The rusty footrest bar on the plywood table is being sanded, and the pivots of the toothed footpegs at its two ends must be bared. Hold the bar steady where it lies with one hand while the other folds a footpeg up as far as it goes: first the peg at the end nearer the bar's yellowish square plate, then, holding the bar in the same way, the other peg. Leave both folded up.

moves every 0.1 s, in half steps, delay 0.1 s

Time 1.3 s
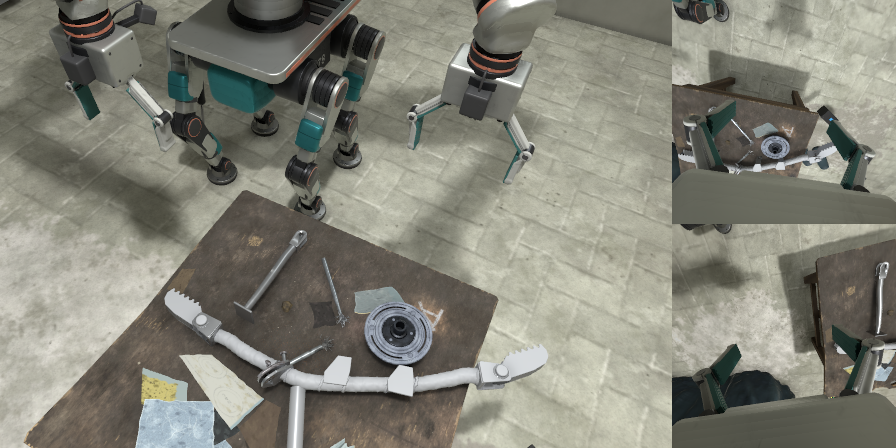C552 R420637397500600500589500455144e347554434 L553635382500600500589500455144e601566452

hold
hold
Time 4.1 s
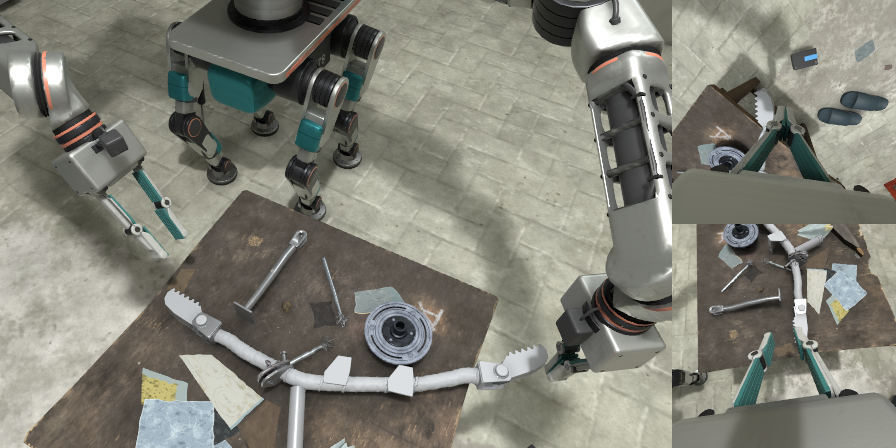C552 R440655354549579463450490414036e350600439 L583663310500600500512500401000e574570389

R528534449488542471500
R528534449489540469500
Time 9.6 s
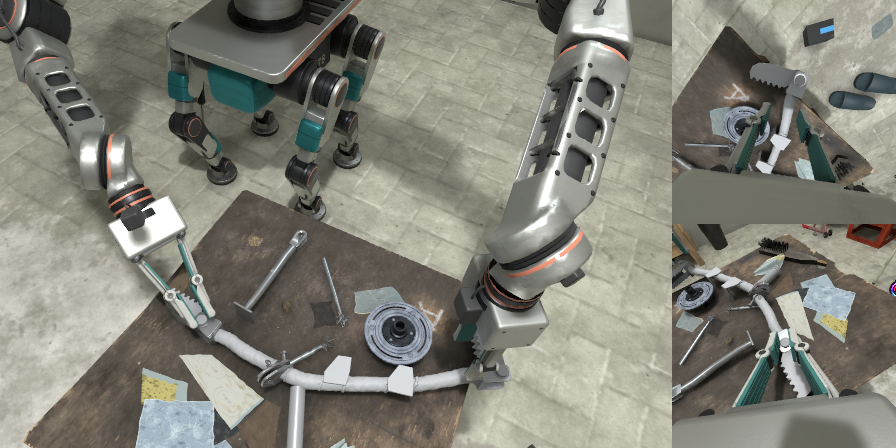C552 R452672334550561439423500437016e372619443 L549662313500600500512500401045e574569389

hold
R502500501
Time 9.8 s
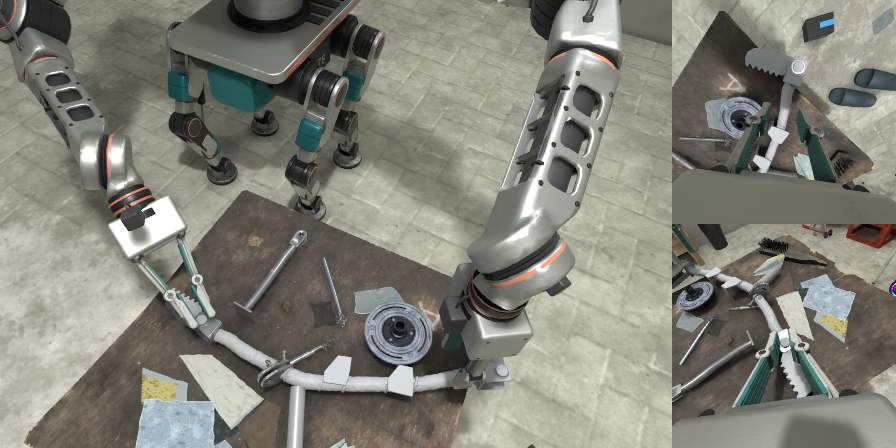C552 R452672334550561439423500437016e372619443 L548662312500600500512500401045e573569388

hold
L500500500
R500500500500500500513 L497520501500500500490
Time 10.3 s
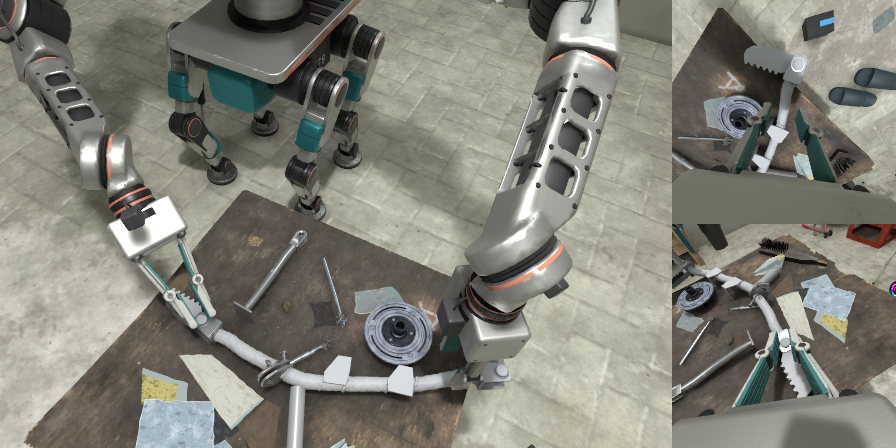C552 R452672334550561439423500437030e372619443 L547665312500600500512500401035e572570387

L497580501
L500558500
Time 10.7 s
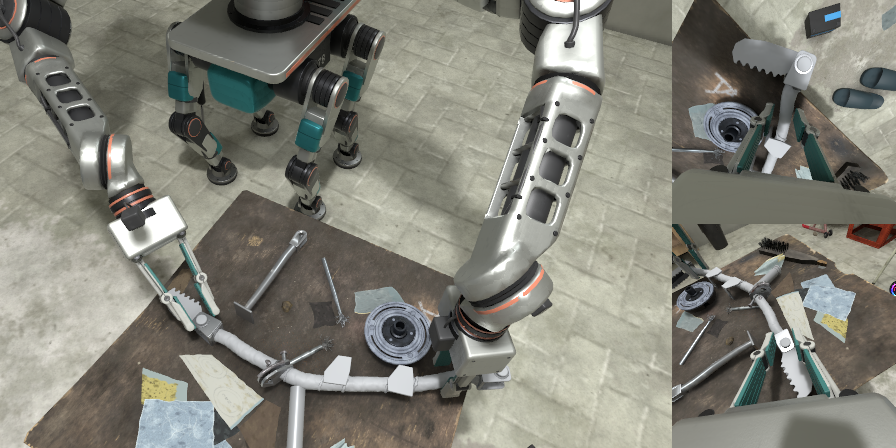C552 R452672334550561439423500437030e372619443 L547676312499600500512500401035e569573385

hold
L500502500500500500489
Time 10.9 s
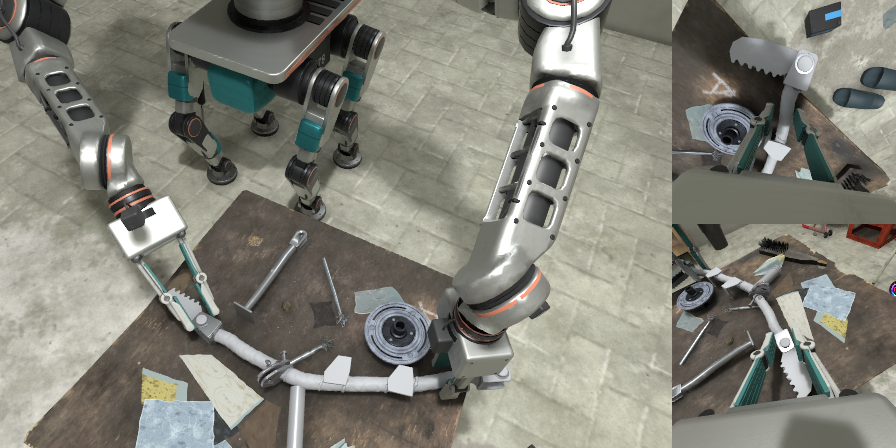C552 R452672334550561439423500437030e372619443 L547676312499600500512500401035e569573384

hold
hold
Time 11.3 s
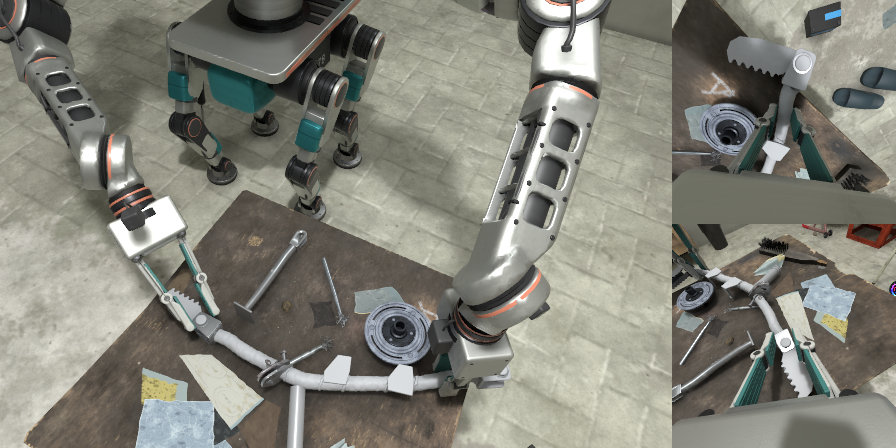C552 R452672334550561439423500437030e372619443 L547676312499600500512500401025e569573384

R480476516
R461470525505504504500
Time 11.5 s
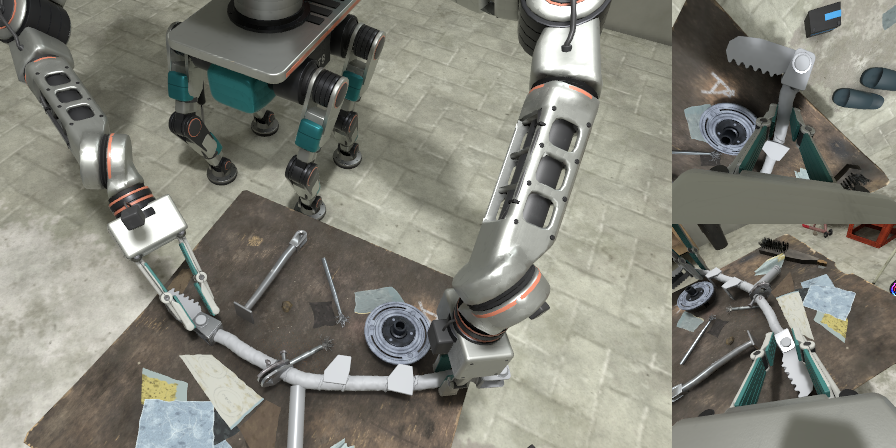C552 R451671335550562439423500437016e370619443 L547677312499600499513499401022e569573384

R443478528508506508500
R429494529513510510500
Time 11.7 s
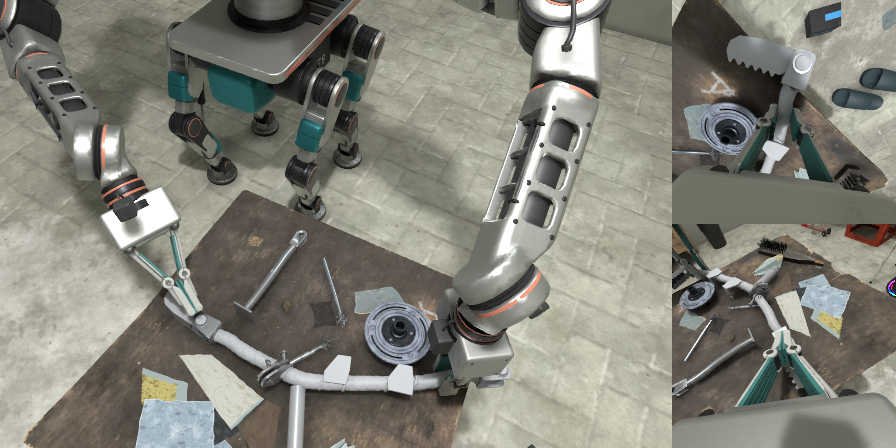C552 R447668337548563439422499438000e365619444 L547677312499600499513499401022e569573384

R419504526515510511500
R417508526517512512500
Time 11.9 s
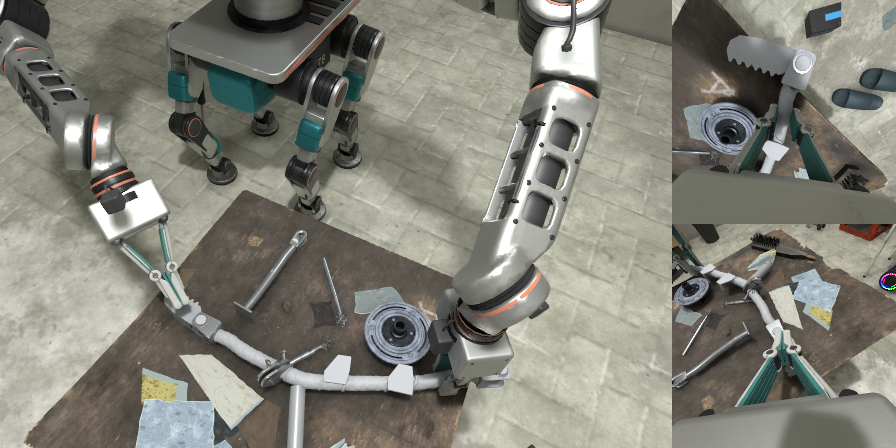C552 R441669340544567440420500440000e360618445 L547677312499600499514499401022e569573384

R415508525517512512500
R434518517515510511500
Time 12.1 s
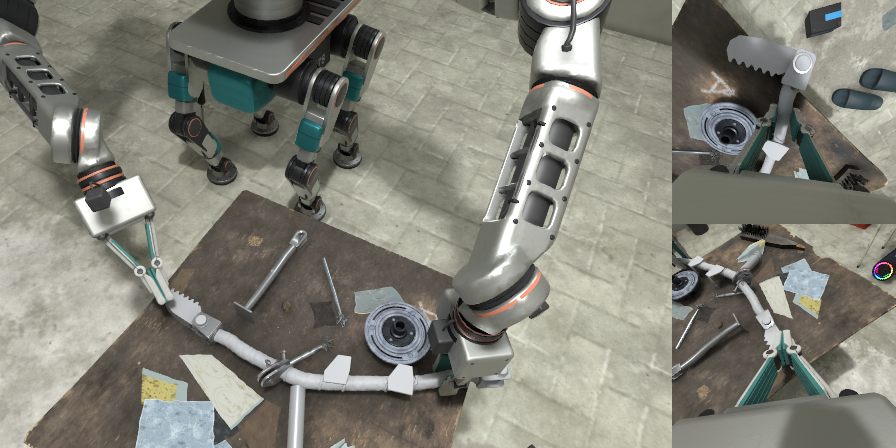C552 R434669342540571442418499443000e355617446 L547677312499600499514499401022e569573384

R461540505 L501500503
R492552499
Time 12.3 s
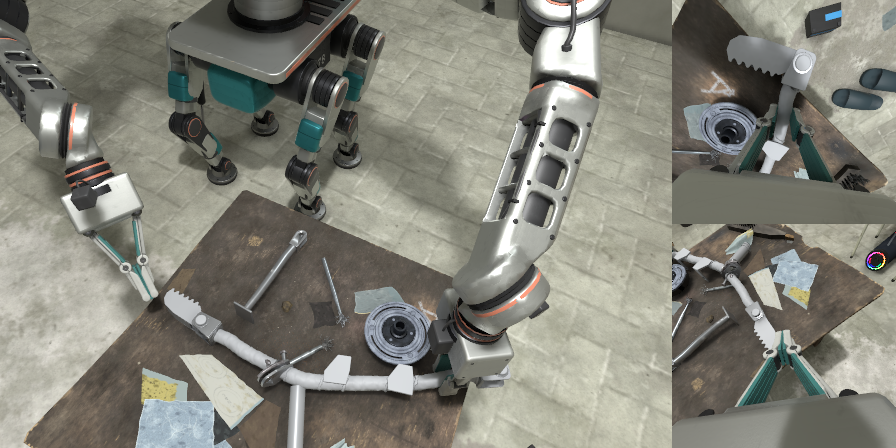C552 R429671343537574444416500445000e353616446 L547677312499600499514499401022e569573384

R516552503
R529536513
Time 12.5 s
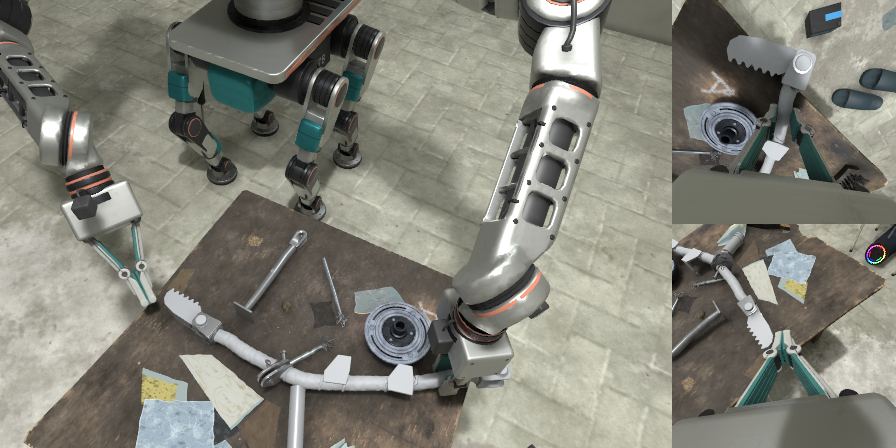C552 R430676342536575444416500445000e356618446 L547677312499600499514499401022e569573384

R540520524
R546508530
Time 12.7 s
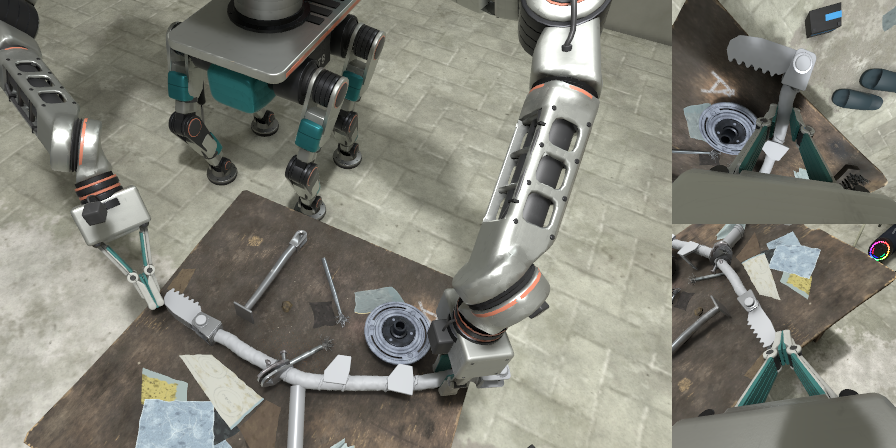C552 R432678344536575444416499445000e357619446 L547677312499600499514499401022e569573384

R555506534
R557504531
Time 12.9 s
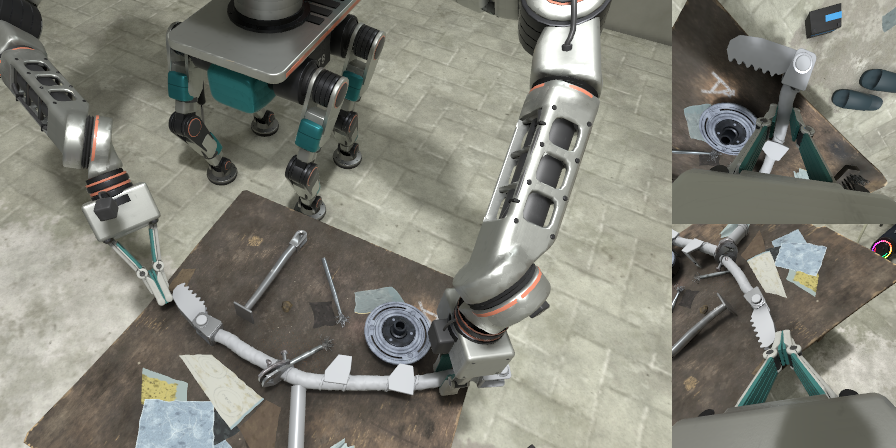C552 R437679347536575444416500445000e359620447 L547677312499600499514499401022e569573385

R552498531
R551498528
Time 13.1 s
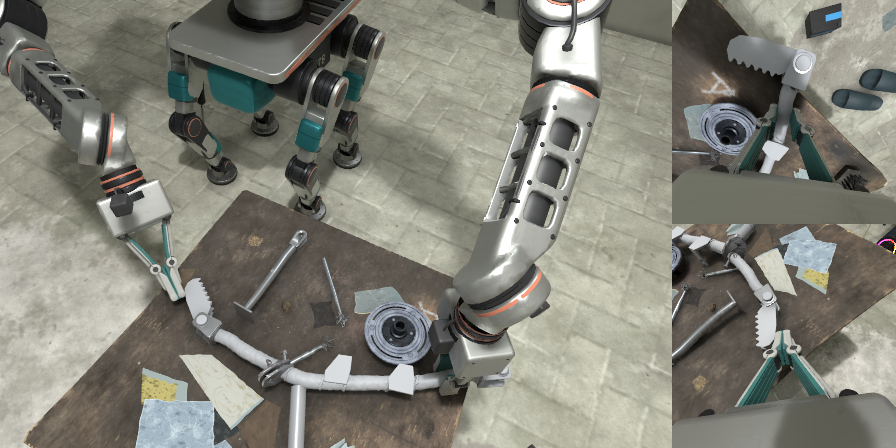C552 R441679349536575444416499445000e360621447 L547677312499600499514499401022e569573385

R545498521e519498497
R539500515e517490490
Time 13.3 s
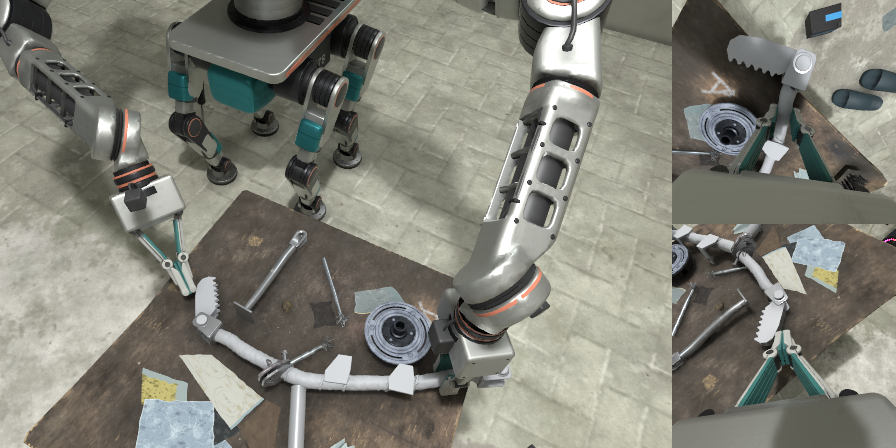C552 R445679351536575444416499445000e362622447 L547677312499600499514499401022e569573385

R535500509e517486486
R530500506e516488487
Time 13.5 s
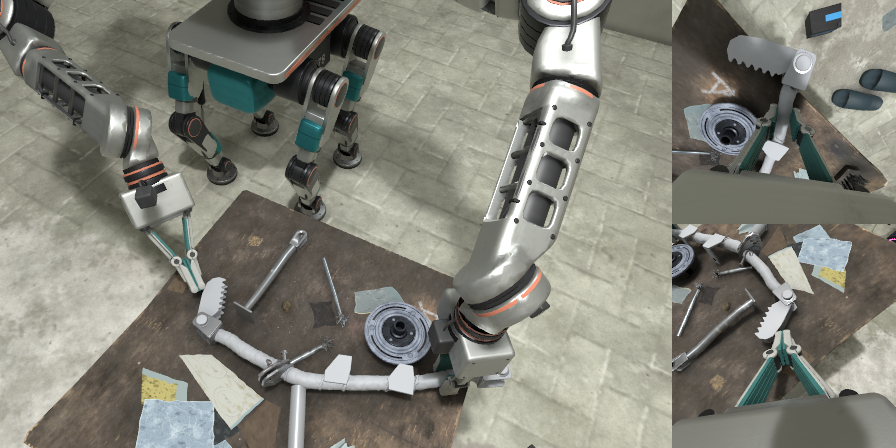C552 R448679352536575444416499445000e363620446 L547677312499600499514499401022e569573385

hold
hold
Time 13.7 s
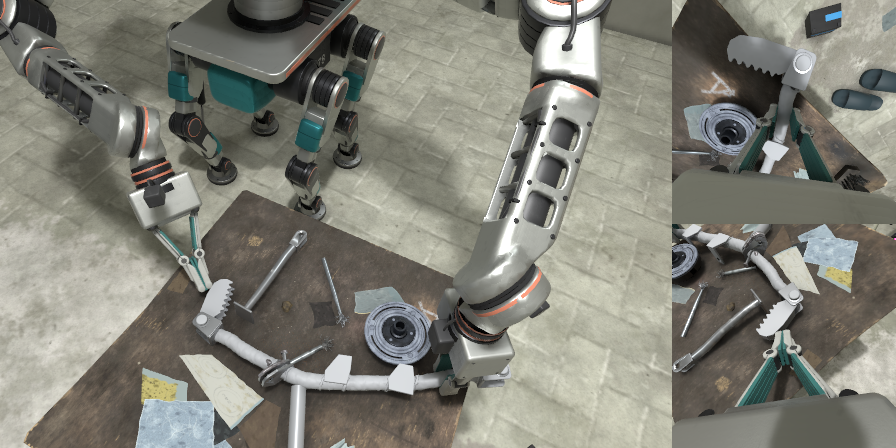C552 R450679352536575444416499445000e364620445 L547677312499600499514499401022e569573385

hold
hold
R505500498
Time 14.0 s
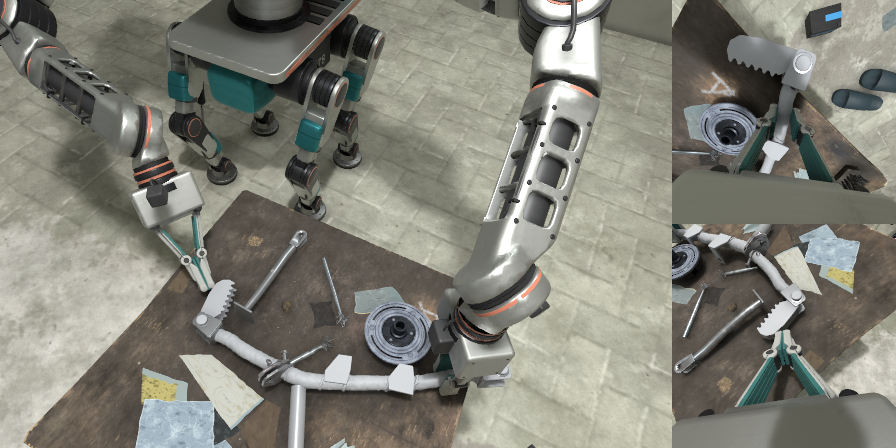C552 R450679352536575444416499445000e364620445 L547677312499600499514499401022e569573385

R512500498
R514500497
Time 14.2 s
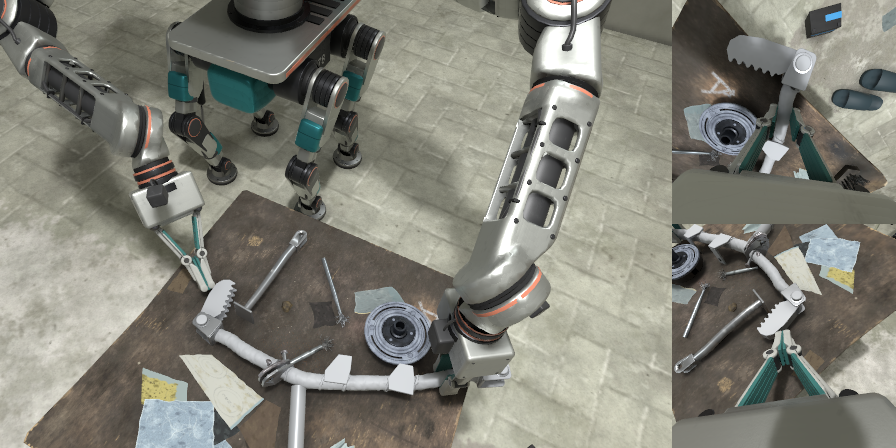C552 R451679352536575444416499445000e365620445 L547677312499600499514499401022e569573385

R512500498
hold
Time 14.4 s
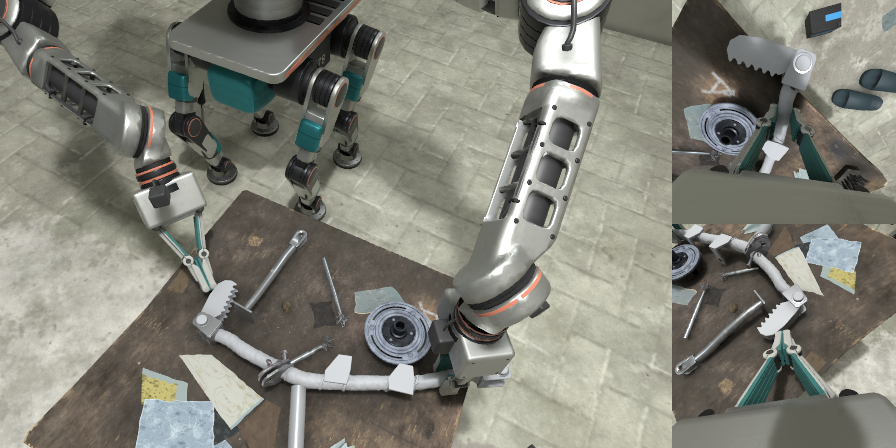C552 R451679352536575444416499445000e366619445 L547677312499600499514499401022e569573384

hold
R496494509 L497500501502504501523
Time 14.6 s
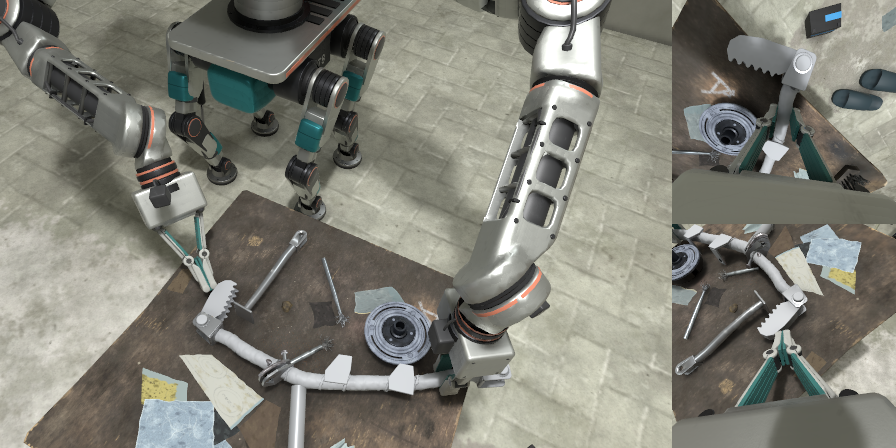C552 R451679352536575444416499445000e366619445 L547677312500600499514499401022e569573385

R481482520
R463456536
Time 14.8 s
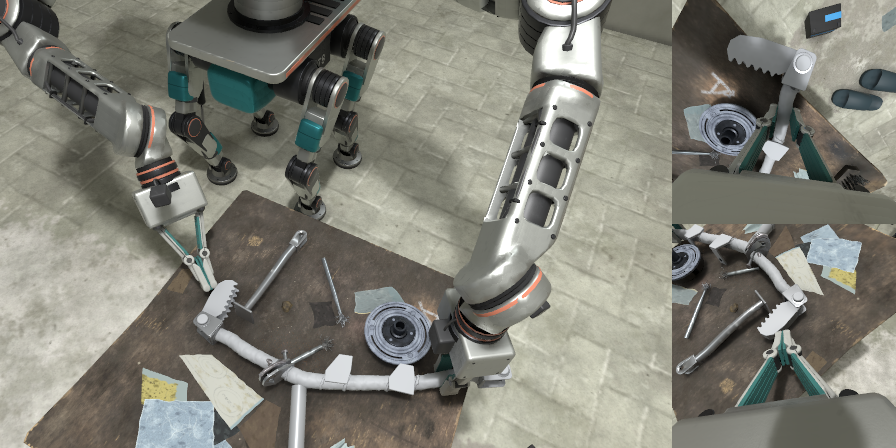C552 R451678353536575444416499445000e364620445 L547677312499600500513500401034e569573384

R451432549500500500540
R449414559501500498540
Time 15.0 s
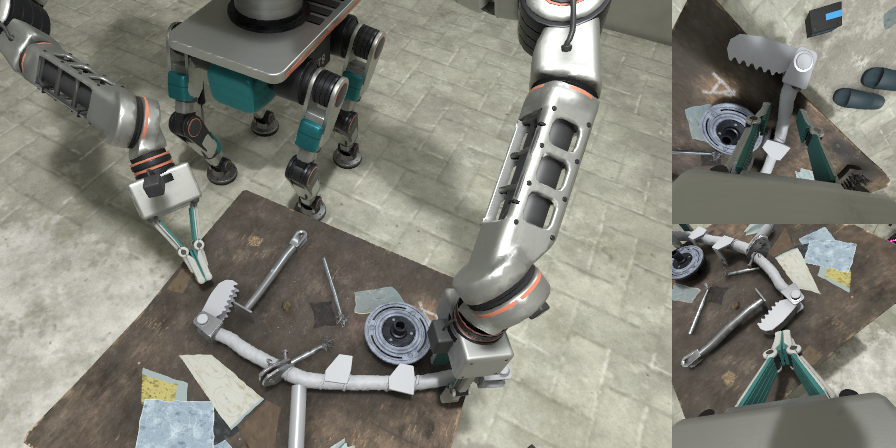C552 R447673357536574444416499445000e358619446 L547677312499600500512500401045e569573384

R451406564503500499540 L500494500
R453400565502500501540 L502464501
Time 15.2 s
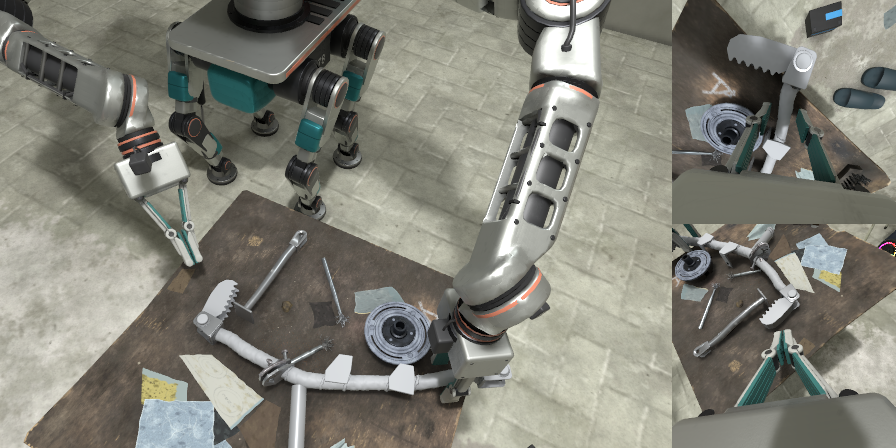C552 R443666362536574444416500445024e350616447 L547676312499600500512500401045e569573384

R457404560502500501540 L502430501500500500540
R470430544502500501540 L502400501498500499540
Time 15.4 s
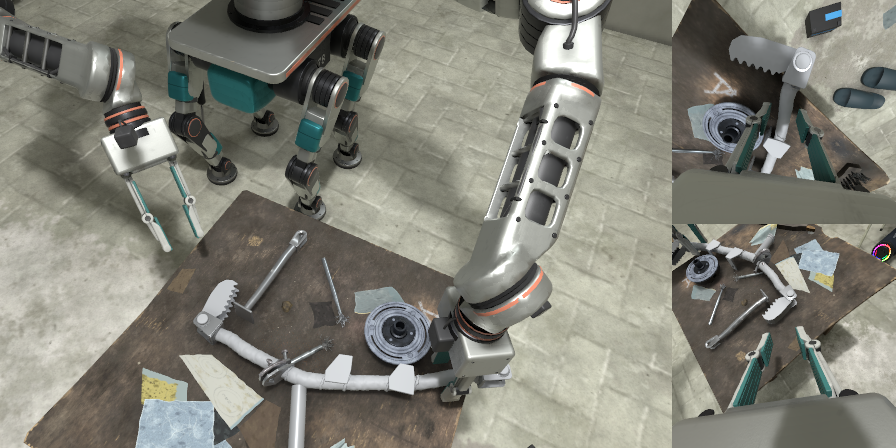C552 R439658367536574444416499445055e344613448 L547672312499600500512500401045e570571385

R483462525502500501540 L499388502500500500540e529476528
R493488510502498501540 L500382500501500498540
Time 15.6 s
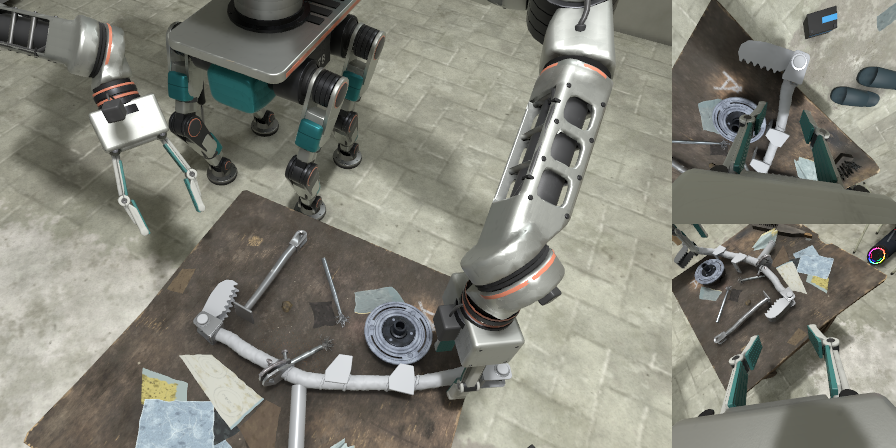C552 R437653369536575444416500446095e341611448 L547663312499600499512499401083e573569388

R498496504500498500540e494492498 L502386501503500499540
R498498499500500500534 L500414500501502498540
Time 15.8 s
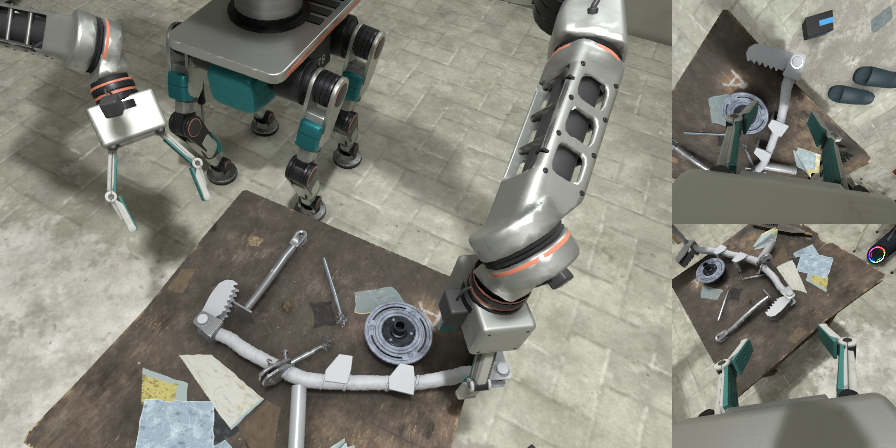C552 R437653370536575444416500445133e341610448 L547654312500600499512499401086e575567390

R500500500 L502452501502500501540
R500502500 L502484501502500501540
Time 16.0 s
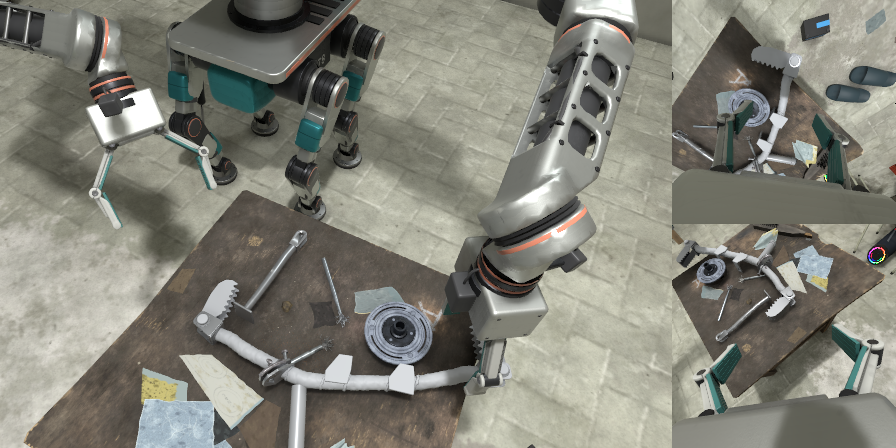C552 R437653370536575444416500445143e340610448 L547648313500600499512499401124e576566391

L500496500502500501520
hold
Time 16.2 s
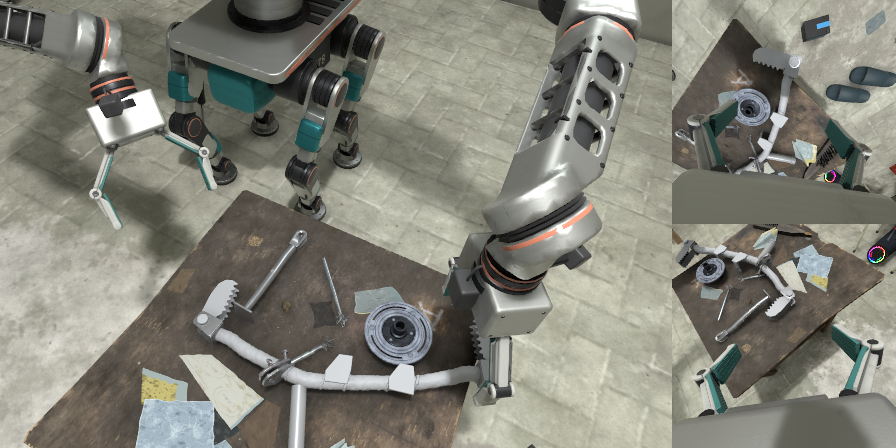C552 R437653370536575444416500445144e340610448 L547648313499600500512500401144e576566390

hold
hold
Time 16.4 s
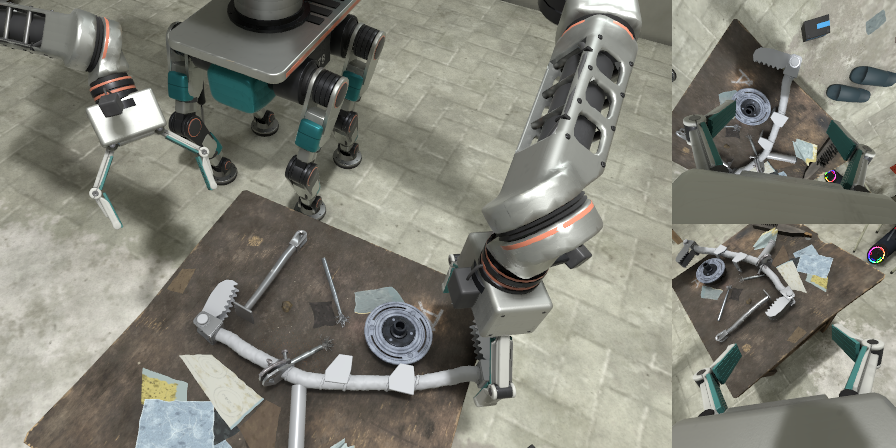C552 R437653370536575444416500445143e340610448 L547648313499600500512500401144e576566390

hold
hold
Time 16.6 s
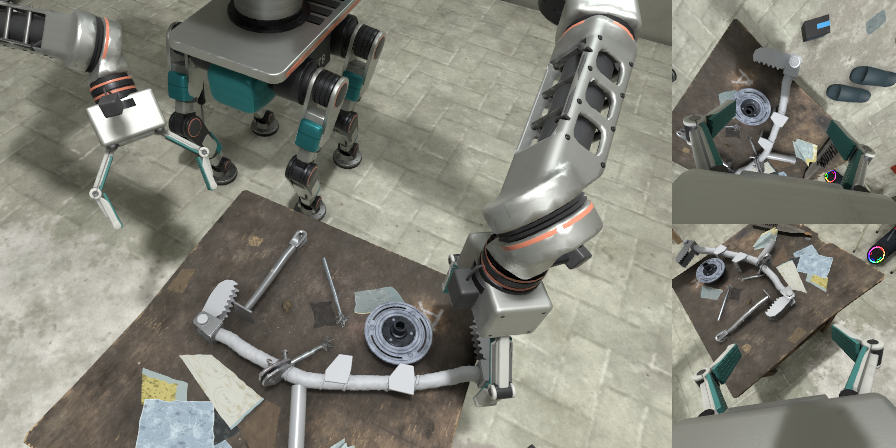C552 R437653370536575444416500445143e340610448 L547648313499600500512500401144e576566390

hold
hold
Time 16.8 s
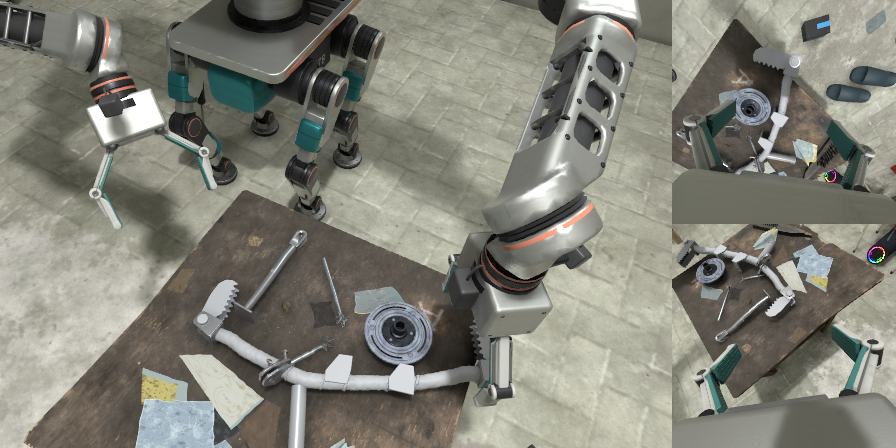C552 R437653370536575444416500445143e340610448 L547648313499600500512500401144e576566390

hold
hold
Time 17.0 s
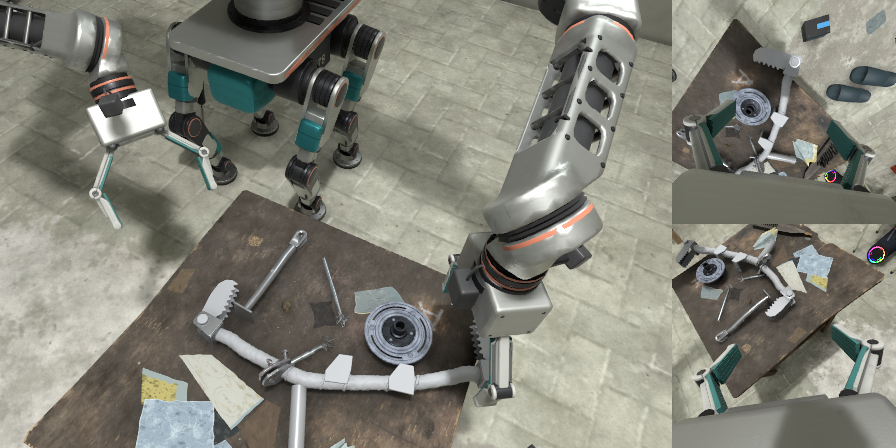C552 R437653370536575444416500445143e340610448 L547648313499600500512500401144e576566390

done
